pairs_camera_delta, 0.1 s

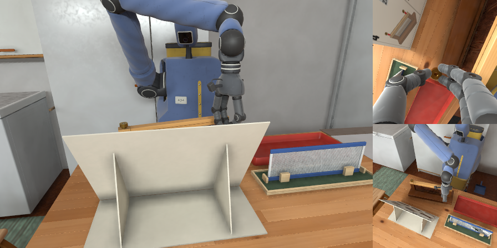R 141 6 773, 2 94 34, -47 -29 83, 14, tips 0 -19 176, 15 16 178, -15 19 178. Base. Camera 1283, -2 -94 -33

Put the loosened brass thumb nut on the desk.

position x=+0 y=+24 z=+0 rotation rx=+0.2 ry=+20.7 rz=+7.6 grip=-14 thumb thumb_x=+0 thumb_y=+12 thumb_z=-5 index index_x=+0 index_y=-8 index_z=-3 middle middle_x=+0 middle_y=-11 middle_z=-4
